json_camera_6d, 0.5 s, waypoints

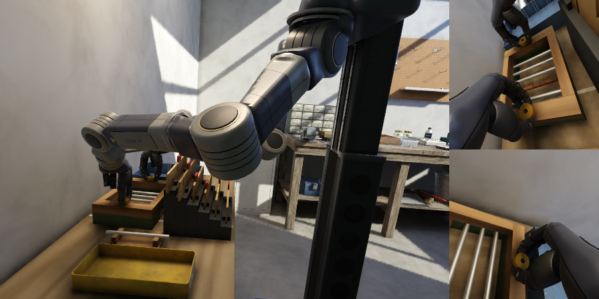R -259 98 865, -7 98 21, -89 -15 42, 21, tips 15 29 124, 24 65 125, 6 65 125, -10 42 56, -22 42 51. L -278 139 670, -6 98 21, 23 22 -95, 20, tips 14 -29 124, 24 -64 125, 6 -65 125, -10 -42 56, -22 -42 51. Base. Camera 369, 7 -98 -21
{"right": {"position": [-0.259, 0.098, 0.865], "rotation": [-0.446, 0.161, -0.880, -0.893, -0.153, 0.424], "gripper": 0.021, "thumb": [0.015, 0.029, 0.124], "index": [0.024, 0.065, 0.125], "middle": [0.006, 0.065, 0.125], "ring": [-0.010, 0.042, 0.056], "little": [-0.022, 0.042, 0.051]}, "left": {"position": [-0.278, 0.139, 0.670], "rotation": [0.971, 0.008, 0.240, 0.233, 0.218, -0.948], "gripper": 0.020, "thumb": [0.014, -0.029, 0.124], "index": [0.024, -0.064, 0.125], "middle": [0.006, -0.065, 0.125], "ring": [-0.010, -0.042, 0.056], "little": [-0.022, -0.042, 0.051]}, "base": [0.000, 0.000, 0.000]}

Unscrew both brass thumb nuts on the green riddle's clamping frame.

{"right": {"position": [-0.259, 0.097, 0.865], "rotation": [0.242, 0.218, -0.945, -0.968, -0.013, -0.251], "gripper": 0.006, "thumb": [0.017, 0.044, 0.120], "index": [0.022, 0.055, 0.122], "middle": [0.006, 0.059, 0.123], "ring": [-0.011, 0.043, 0.056], "little": [-0.021, 0.041, 0.052]}, "left": {"position": [-0.277, 0.139, 0.671], "rotation": [0.586, -0.131, 0.800, 0.808, 0.168, -0.564], "gripper": 0.005, "thumb": [0.018, -0.045, 0.120], "index": [0.022, -0.055, 0.123], "middle": [0.006, -0.058, 0.123], "ring": [-0.011, -0.043, 0.056], "little": [-0.021, -0.041, 0.052]}, "base": [0.000, 0.000, 0.000]}
